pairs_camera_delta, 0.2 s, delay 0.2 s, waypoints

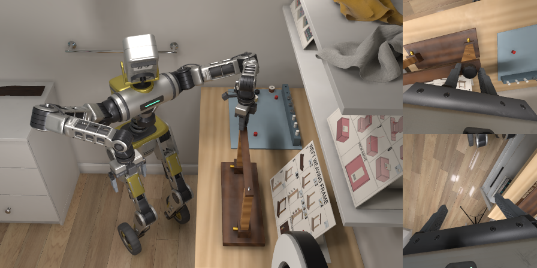R -267 175 1497, 0 73 68, 79 -42 45, 110. L 178 -42 1683, 1 73 68, 44 -61 66, 40. Base. Camera 1437, 0 -73 -68

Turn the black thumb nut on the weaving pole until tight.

R: position x=-1 y=+0 z=-1 | L: position x=+0 y=+0 z=-1 rotation rx=+0.2 ry=-15.4 rz=-14.3 | base forward=+0 left=+0 turn_left=+0.0
